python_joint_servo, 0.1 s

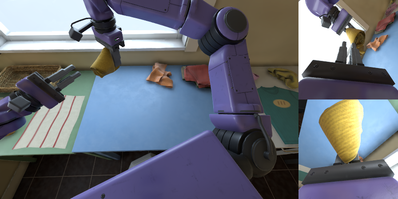R joints 118 22 86 82 71 125 -97, 500 -55 1144, 1 0 -100, 91 40 1, 11. L joints 105 80 79 133 -165 15 -171, 456 85 1183, 40 -91 7, -38 -24 -89, 14. Torso joints 731. Base. Head -24 57. Camera 114 -28 1434, 49 -22 -84, -41 -91 0
right.servo_j([2.065, 0.389, 1.510, 1.425, 1.238, 2.182, -1.691])
right.gripper.move(0.011)
left.servo_j([1.825, 1.391, 1.382, 2.329, -2.879, 0.264, -2.991])
left.gripper.move(0.014)
torso.move(0.731)
base.move(0.000, 0.000, 0.000)
head.move(-0.419, 1.002)

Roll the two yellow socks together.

right.servo_j([2.006, 0.494, 1.514, 1.571, 1.224, 2.127, -1.626])
right.gripper.move(0.006)
left.servo_j([1.826, 1.391, 1.382, 2.330, -2.878, 0.263, -2.992])
